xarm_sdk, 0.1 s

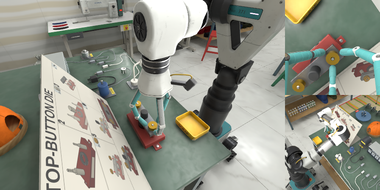R 546 84 82, 0 0 -100, 97 24 0, 36, tips 0 -25 199, 21 12 199, -21 12 199. Base. Camera 712 308 444, -38 -65 -65, -85 52 -2
arm.set_servo_cartesian([545.8, 83.7, 82.1, -180.0, 0.0, 103.8])
arm.set_gripper_position(176)
arm.move_thumb(0.0, -24.6, 199.3)
arm.move_index(21.2, 12.2, 199.4)
arm.move_middle(-20.9, 12.5, 199.1)
base.move(0.0, 0.0, 0.0)

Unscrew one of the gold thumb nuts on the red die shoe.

arm.set_servo_cartesian([546.1, 83.6, 82.1, -179.9, 0.0, 64.3])
arm.set_gripper_position(175)
arm.move_index(20.8, 12.6, 199.5)
arm.move_middle(-20.3, 12.2, 199.2)
